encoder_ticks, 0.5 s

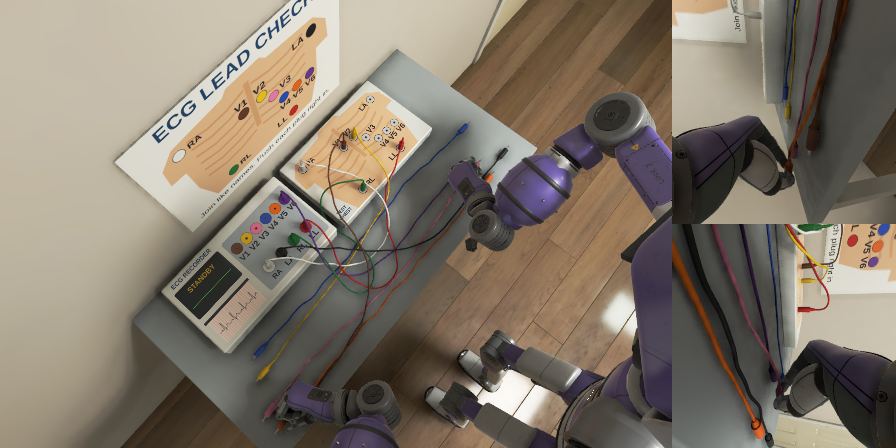R joints 98 43 -122 114 11 -106 75, 453 -301 30, 4 -81 -59, 100 0 8, 1, tips 14 36 125, 16 58 125, 7 45 64, -10 43 57. L joints 94 63 -121 120 -2 -96 70, 413 402 32, 5 81 -59, -100 0 -8, 1, tips 15 -36 124, 16 -58 125, 7 -45 65, -10 -42 58. Torso joints 452. Base. Camera 401 243 1054, 20 -21 -96, -75 -66 -1
3159,2532,660,3344,2177,846,2897,1,14,36,125,16,58,125,7,45,64,-10,43,57,3118,2770,667,3417,2022,957,2844,1,15,-36,124,16,-58,125,7,-45,65,-10,-42,58,452,0,0,2048

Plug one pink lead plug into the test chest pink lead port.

3266,2629,747,3402,2293,1003,2863,0,16,45,122,17,50,124,7,44,63,-10,42,56,3246,2794,762,3465,2224,1056,2819,0,16,-42,122,17,-52,123,7,-45,65,-10,-42,57,451,0,0,2048
